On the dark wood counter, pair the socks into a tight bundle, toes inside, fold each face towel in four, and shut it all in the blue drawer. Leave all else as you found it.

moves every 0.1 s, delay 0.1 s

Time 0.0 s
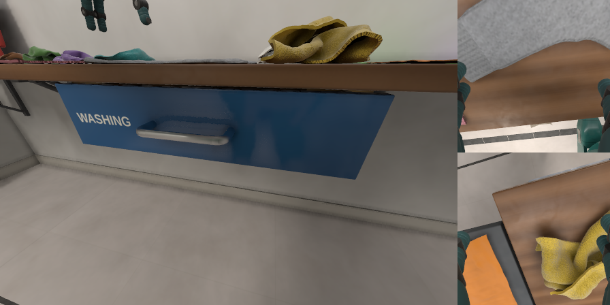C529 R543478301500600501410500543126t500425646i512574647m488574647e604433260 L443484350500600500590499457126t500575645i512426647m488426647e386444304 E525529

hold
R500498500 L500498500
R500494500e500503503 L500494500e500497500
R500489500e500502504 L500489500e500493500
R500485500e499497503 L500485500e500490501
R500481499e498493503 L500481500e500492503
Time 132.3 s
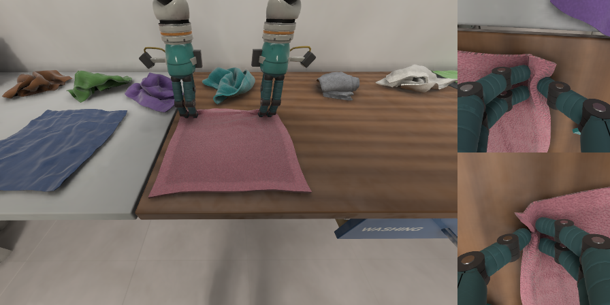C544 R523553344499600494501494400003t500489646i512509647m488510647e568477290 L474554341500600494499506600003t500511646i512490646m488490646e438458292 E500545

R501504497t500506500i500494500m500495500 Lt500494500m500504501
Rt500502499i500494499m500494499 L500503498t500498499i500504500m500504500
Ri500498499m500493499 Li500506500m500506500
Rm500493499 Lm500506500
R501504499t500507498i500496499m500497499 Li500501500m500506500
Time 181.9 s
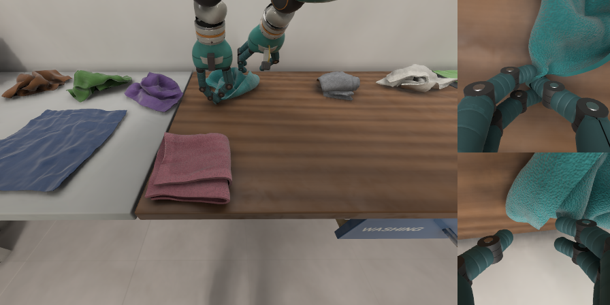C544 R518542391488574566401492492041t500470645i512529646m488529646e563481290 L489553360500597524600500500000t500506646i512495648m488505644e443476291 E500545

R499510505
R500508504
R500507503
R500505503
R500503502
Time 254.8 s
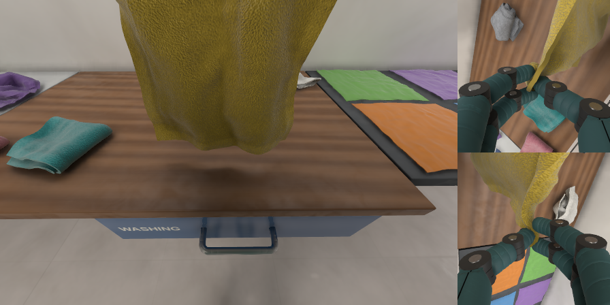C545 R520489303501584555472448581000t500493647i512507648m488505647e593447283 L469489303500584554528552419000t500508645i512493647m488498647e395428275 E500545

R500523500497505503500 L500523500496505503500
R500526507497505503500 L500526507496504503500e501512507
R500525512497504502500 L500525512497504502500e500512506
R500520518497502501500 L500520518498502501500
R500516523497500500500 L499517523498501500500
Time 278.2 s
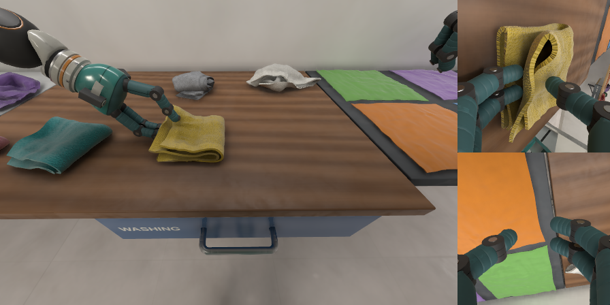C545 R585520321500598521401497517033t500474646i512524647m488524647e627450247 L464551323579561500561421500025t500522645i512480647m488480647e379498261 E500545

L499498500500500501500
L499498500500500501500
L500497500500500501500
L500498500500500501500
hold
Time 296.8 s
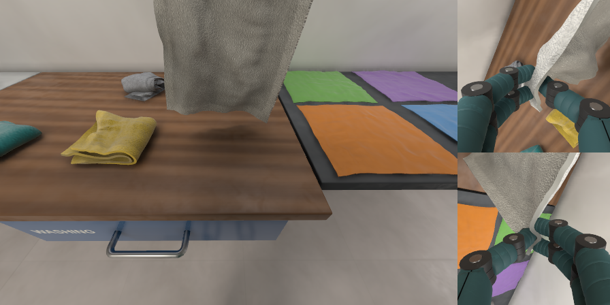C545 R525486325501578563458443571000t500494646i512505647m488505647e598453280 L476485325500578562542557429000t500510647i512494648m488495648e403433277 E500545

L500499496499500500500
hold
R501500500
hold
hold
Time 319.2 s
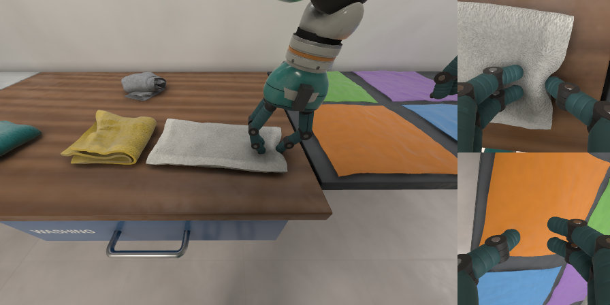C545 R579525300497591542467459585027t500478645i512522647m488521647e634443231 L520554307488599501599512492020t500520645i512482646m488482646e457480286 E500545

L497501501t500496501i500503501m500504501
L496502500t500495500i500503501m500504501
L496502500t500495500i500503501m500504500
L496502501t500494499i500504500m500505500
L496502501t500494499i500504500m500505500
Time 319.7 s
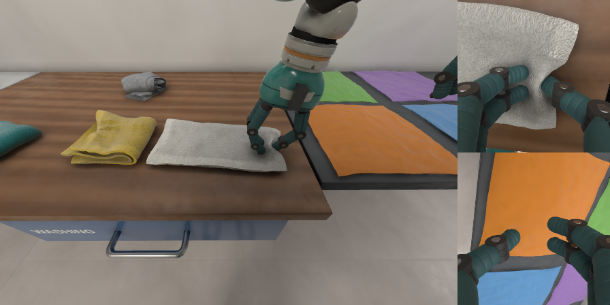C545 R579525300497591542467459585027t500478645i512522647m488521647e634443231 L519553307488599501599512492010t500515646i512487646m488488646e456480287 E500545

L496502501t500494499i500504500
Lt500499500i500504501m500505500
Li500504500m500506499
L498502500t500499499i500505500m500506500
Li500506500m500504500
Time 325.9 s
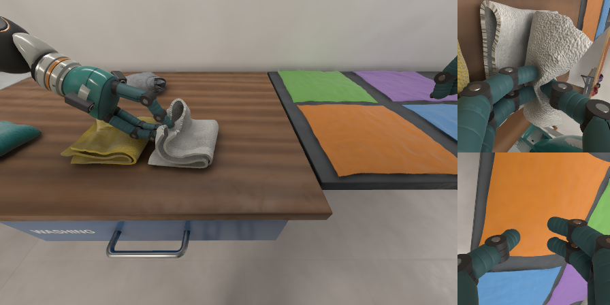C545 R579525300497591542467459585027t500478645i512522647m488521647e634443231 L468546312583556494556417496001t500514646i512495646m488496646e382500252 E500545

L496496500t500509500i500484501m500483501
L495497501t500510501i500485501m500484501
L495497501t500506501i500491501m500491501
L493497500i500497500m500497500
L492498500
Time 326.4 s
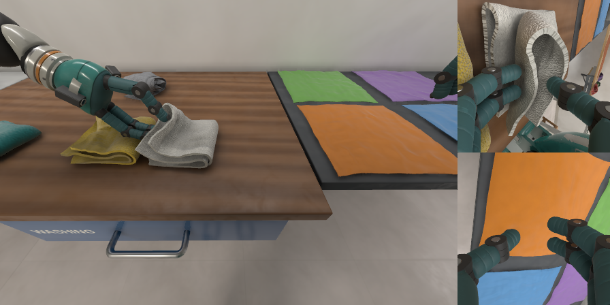C545 R579525300497591542467459585027t500478645i512522647m488521647e634443231 L465544312583556493556417495026t500522645i512479647m488479647e381499252 E500545

L495499500
hold
hold
hold
hold
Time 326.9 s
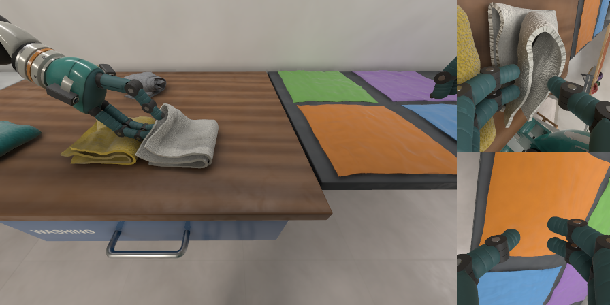C545 R579525300497591542467459585027t500478645i512522647m488521647e634443231 L463543312583556493555417495027t500523646i512478647m488478647e380499251 E500545

hold
L497499500500500501500
L493498501500500502500
L489497501500500502500
L486496501500499503500
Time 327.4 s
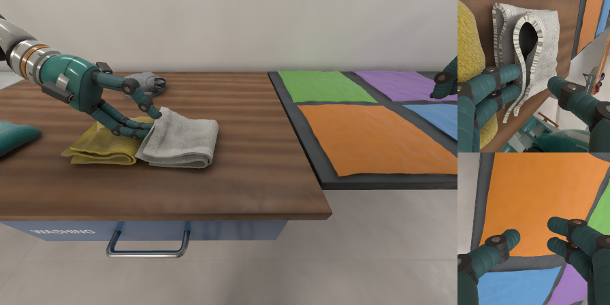C545 R579525300497591542467459585027t500478645i512522647m488521647e634443231 L461542312582557493557418495027t500523646i512478647m488478647e380498251 E500545

L484493501500499505500
L483489502500500507500
L484486503500500508500
L485484503501500509500
L485483504501500510500
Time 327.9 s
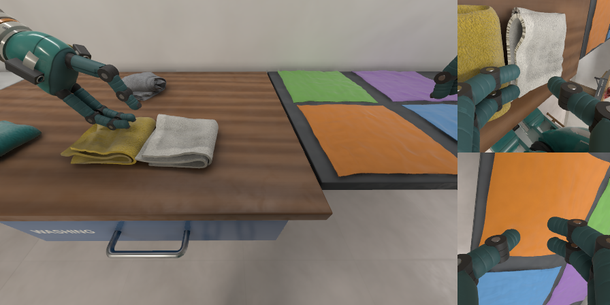C545 R579525300497591542467459585027t500478645i512522647m488521647e634443231 L453537314575566494566425495027t500523646i512478647m488478647e376491251 E500545

L486483505501500511500
L488485506501500511500
L491487507500500510500
L493489506500500508500
L494491506501500506500
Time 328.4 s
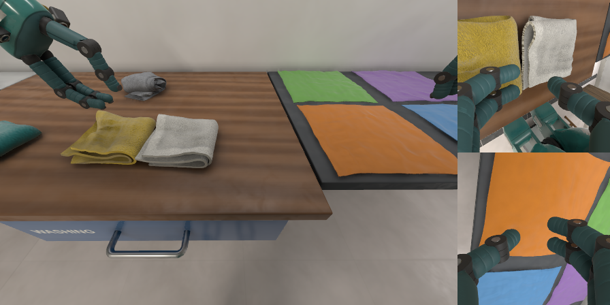C545 R579525300497591542467459585027t500478645i512522647m488521647e634443231 L446529317561579495579439494027t500523646i512478647m488478647e374480254 E500545

L496494504500500505500
L497496503500500504500
L499498501
hold
hold
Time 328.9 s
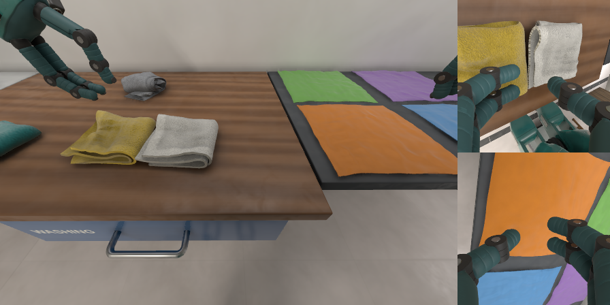C545 R579525300497591542467459585027t500478645i512522647m488521647e634443231 L444527318555583495583445494027t500523646i512478647m488478647e375477256 E500545

L499499502501501501500t500504500i500496500m500496500
L498499504503503502500t500512500i500488500m500488500
L498498505505504503500t500520500i500480500m500480500
L496498507507505504500t500525500i500474500m500474500
L495497509509507506500t500528500i500472500m500472500
L495497511510508507500t500523499i500474499m500474499
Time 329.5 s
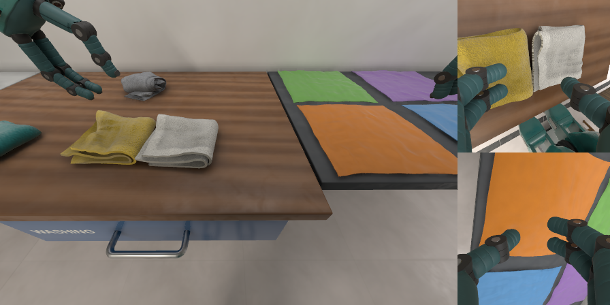C545 R579525300497591542467459585027t500478645i512522647m488521647e634443231 L443526321551586498585449485062t500540646i512461647m488461647e375476257 E500545

L495497512510508507500t500517499i500483499m500483499
L494498512510508507500
L494498512510509507500
L495498512510509507500
L495499512511508507500
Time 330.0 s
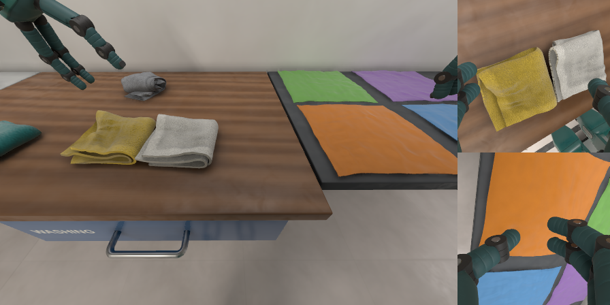C545 R579525300497591542467459585027t500478645i512522647m488521647e634443231 L439525327540591508586465463112t500565645i512436647m488436647e377474259 E500545

L496499513511508507500
L495499513510508507500
L495499513510508508500
L495499513511508508500
L496499514511508507500
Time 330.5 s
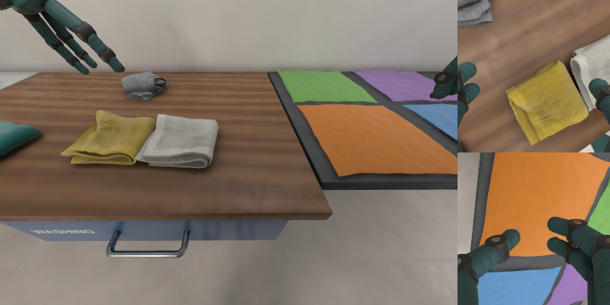C545 R579525300497591542467459585027t500478645i512522647m488521647e634443231 L437525334530593520582486445112t500566645i512436647m488436646e378472261 E500545

L496500514510508507500
L497500514510508507500
L497500514509509507500
L497500514507510507500
L497500515505511508500
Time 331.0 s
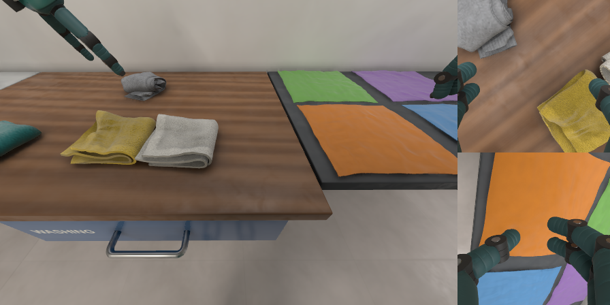C545 R579525300497591542467459585027t500478645i512522647m488521647e634443231 L434524342522591534573508432112t500566645i512436647m488436646e378472262 E500545

L497500516503511509500
L498501515502511509500
L498501515502512509500
L497501516502512509500
L497502516502512509500
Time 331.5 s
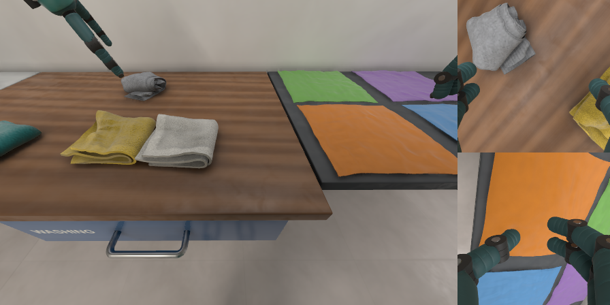C545 R579525300497591542467459585027t500478645i512522647m488521647e634443231 L433525352514592536551524418112t500566645i512436647m488436646e385471268 E500545

L498502517502511509500
L498502518502511510500
L498503518502512510500
L499504518502512509500
L499504519502512509500
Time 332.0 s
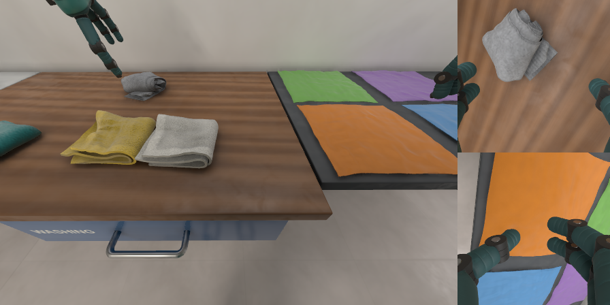C545 R579525300497591542467459585027t500478645i512522647m488521647e634443231 L431526360507593537529533410112t500566645i512436647m488436646e391471274 E500545

L500504519502511509500
L500506518501510507500
L500508516500508506500
L500512514499506504500
L501514513499505502500
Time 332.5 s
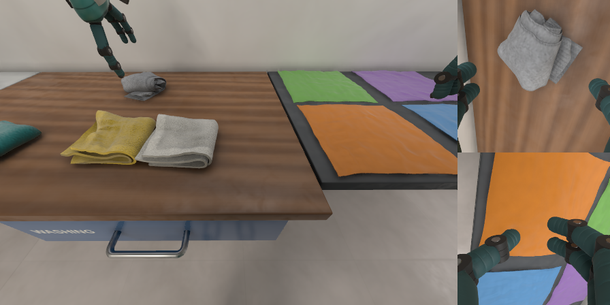C545 R579525300497591542467459585027t500478645i512522647m488521647e634443231 L431529370501593538506538408112t500566645i512436647m488436646e401471280 E500545

L500512510499503501500
L500509506499502501500
L500504503
hold
hold
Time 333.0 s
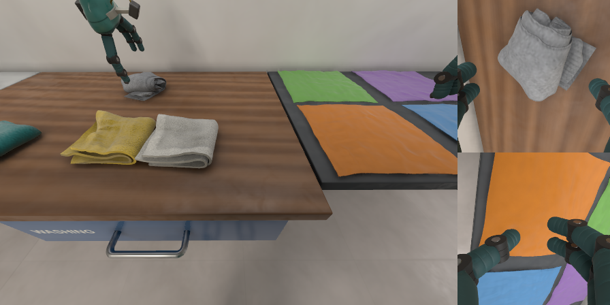C545 R579525300497591542467459585027t500478645i512522647m488521647e634443231 L431534375500593536499536407112t500566645i512436647m488436646e408473283 E500545

hold
R500499500 L500499500
R500498501 L500497501e496500502
R500498501e501503498 L500496501e490503503
R500499500e502506497 Le485508505
Re502507495 L500497501e483509505
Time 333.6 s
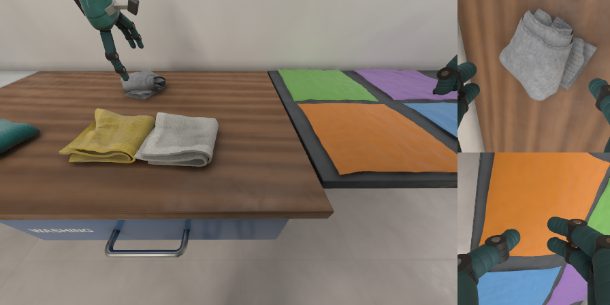C545 R579523300497591542467459585027t500478645i512522647m488521647e635443231 L431533375500593536499536407112t500566645i512436647m488436646e406473284 E500545

R500498500e501509495 L500498501e485510505
R500499500e501510495 L499498500e488510505
R500500500e500509496 L499499500e491508504
R500501500e500506497 L500500500e495506503
hold
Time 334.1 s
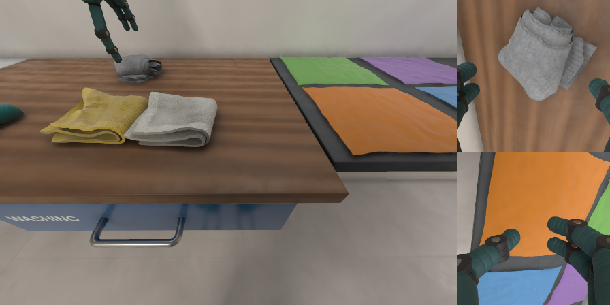C545 R580514303496591542465459584027t500478645i512522647m488521647e637438233 L429523374499593536502536407112t500566645i512436647m488436646e400469285 E500545

L500499500
hold
L500503500
R500501500
L500501501499500500500
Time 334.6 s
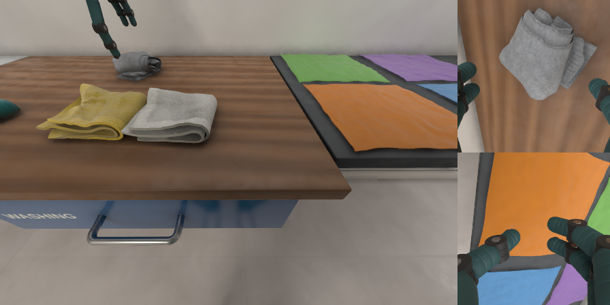C545 R580511304495591542465459584027t500478645i512522647m488521647e637436233 L429521375499593536502536407112t500566645i512436647m488436646e399467285 E500545

L501502502498500500500
L504503504497500500500
L506505507496501500500
L506506509494501500500
L507509510492501501500
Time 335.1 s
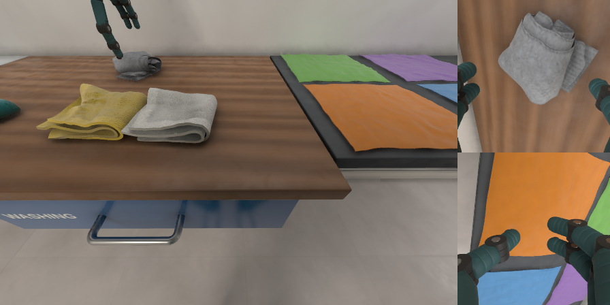C545 R580512304496591542465459584027t500478645i512522647m488521647e637436233 L430522377500595532502532405112t500566645i512436647m488436646e404467288 E500545

L507511510491500501500
L506512508492500500500
L504513504494501500500
L502514503
L501516502498500500500
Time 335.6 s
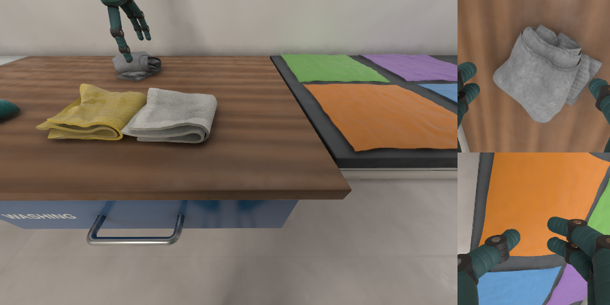C545 R580512304496591542465459584027t500478645i512522647m488521647e637436233 L433529381500598518500518402112t500566645i512436647m488436646e426467296 E500545

L502516500e521500504
L502511500e513498502
L499504501e506499501
L499503500e501501501
Le499500501
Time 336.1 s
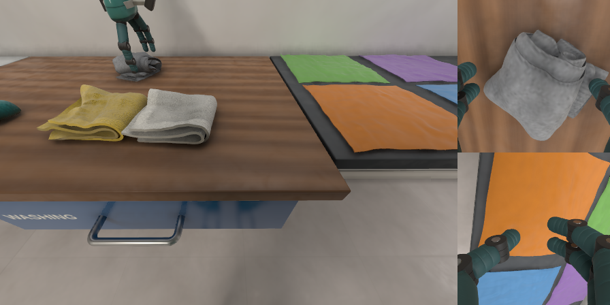C545 R580512304495591542465459584027t500478645i512522647m488521647e637437233 L434535381500599517500517401112t500566645i512436647m488436646e433468297 E500545

hold
hold
hold
L499503500501499501500t500497500i500502500m500502500
L498505500502499501500t500487500i500510500m500510500
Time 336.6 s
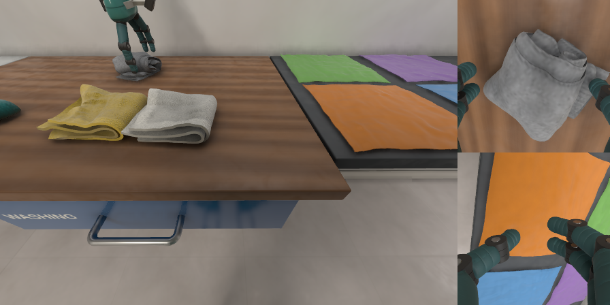C545 R580512304495591542465459584027t500478645i512522647m488521647e637437233 L434535381500599517501517401112t500566645i512436647m488436646e433467297 E500545

L498506500503500500500t500486500i500512500m500512500
L499504500503500500500t500490500i500512500m500512500
L499503500t500495500i500512500m500512500
L500502500t500497500i500512500m500512500
L501503499t500496500i500512500m500512500
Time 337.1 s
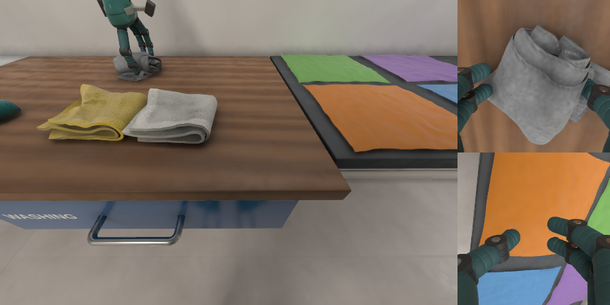C545 R580512304495591542465459584027t500478645i512522647m488521647e637437233 L433537381499598521501521402083t500552645i512452647m488452646e425468296 E500545

L500503499t500494500i500512500m500512500
Lt500491500i500512500m500512500
L500502499t500491500i500512500m500512500
Lt500491500i500512500m500512500
L500501499t500488500i500506500m500510500
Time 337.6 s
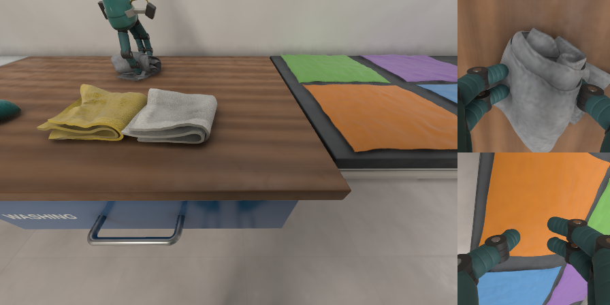C545 R580512304495591542465459584027t500478645i512522647m488521647e637437233 L433538381499598521501521402054t500542645i512470647m488470647e424469296 E500545

Lt500488500i500505500m500505500
Lt500488500i500504500m500504500
L500501500t500495500i500501500m500501500
Lt500496499i500505499m500506499
Lt500493498i500509498m500510498
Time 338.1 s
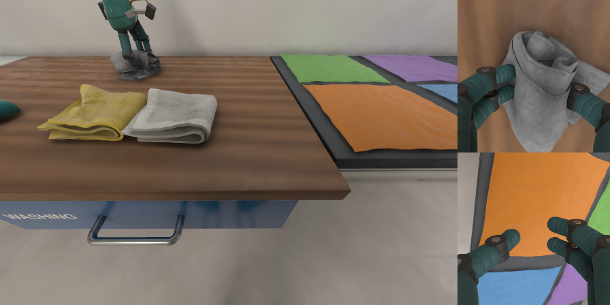C545 R580512304495591542465459584027t500478645i512522647m488521647e637437233 L433538380499598521501521402038t500530646i512475647m488475647e424469295 E500545

Lt500490497i500511497m500512497
Lt500491498i500509498
Lt500492498i500507498m500508498
Lt500495499i500505499m500506499
Lt500498500i500502500m500503500
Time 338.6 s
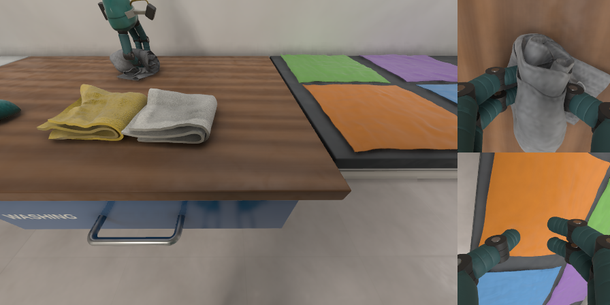C545 R580512304495591542465459584027t500478645i512522647m488521647e637437233 L433538381499598521501521402018t500521643i512486644m488486645e424469295 E500545

Lt500500501i500501501m500502501
Lt500501501i500500501m500501501
Lt500501501i500500501
hold
Lm500501500
hold
Lt500501500
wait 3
Lm500501500
Lt500499500
Lt500495499i500503499m500504499
Lt500492498i500506498m500506498
Lt500492498m500507498
Li500505499
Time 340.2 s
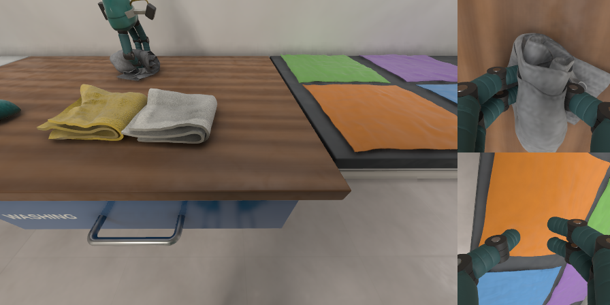C545 R580512304495591542465459584027t500478645i512522647m488521647e637437233 L433538381499598521501521402020t500523645i512485646m488486646e424469295 E500545

Lt500494499i500505499m500506498
hold
Li500505499m500506498
Lt500494498
hold
Li500505498m500506498
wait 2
L500496500
L500491499
L500485498501499499500
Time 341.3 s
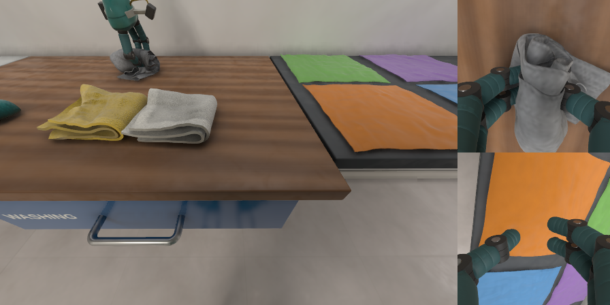C545 R580512304495591542465459584027t500478645i512522647m488521647e637437233 L433538380499598521501521402014t500520644i512488646m488488646e423468295 E500545

L500480497501498499500
L499475495501497499500
L500472493501497499500
L500471491501495499500
L500471490500494498500
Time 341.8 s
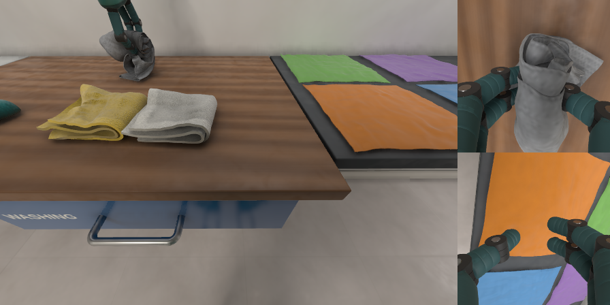C545 R580512304495591542465459584027t500478645i512522647m488521647e637437233 L433526378499598522505522403013t500519644i512488645m488489646e415462293 E500545

L501472486500493498500
L502473483500492498500
L502474481500492498500
L502476480500493498500
L503479479499493498500
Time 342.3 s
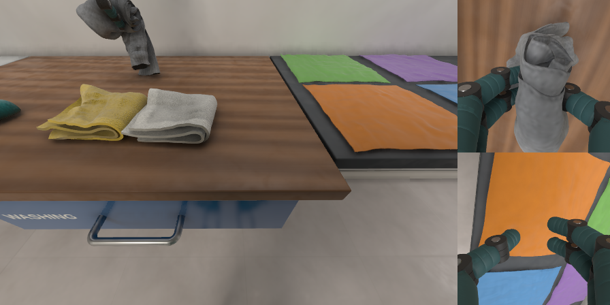C545 R580512304495591542465459584027t500478645i512522647m488521647e637437233 L434510369500597523520523405013t500519644i512488645m488489646e402452287 E500545

L504482479499492498500
L504484478499490499500
L504485477499488499500
L506486476499487499500
L507488475499487499500
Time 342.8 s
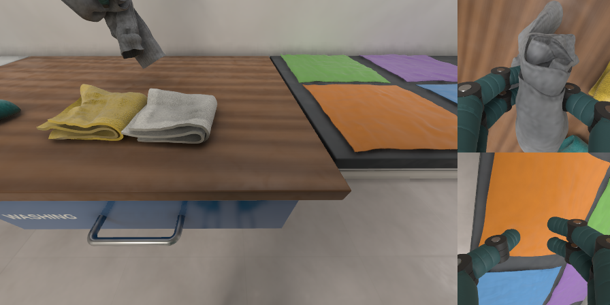C545 R580512304495591542465459584027t500478645i512522647m488521647e637437233 L436501358498598522536521409013t500519644i512489645m488489646e396447283 E500545

L507489473499488499500
L507490472499488500500
L508492474499489500500
L507494477499490499500
L506496481499491499500
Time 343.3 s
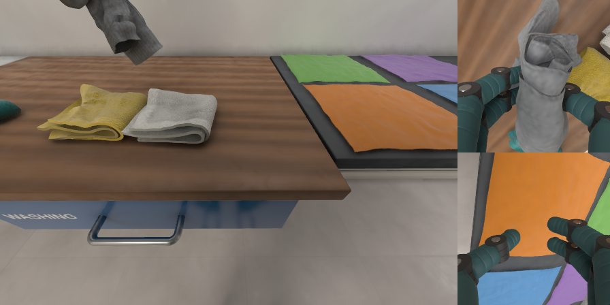C545 R580512304495591542465459584027t500478645i512522647m488521647e637437233 L441495342494598520557519420013t500519644i512489645m488489646e391442278 E500545

L505497484499493499500
L504498488499495500500
L503499492499497500500
L502500496
hold
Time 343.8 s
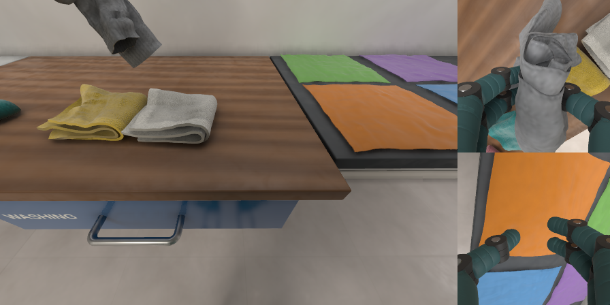C545 R580512304495591542465459584027t500478645i512522647m488521647e637437233 L443494336493598518565518426013t500519644i512489645m488489646e391441277 E500545

hold
hold
hold
hold
hold
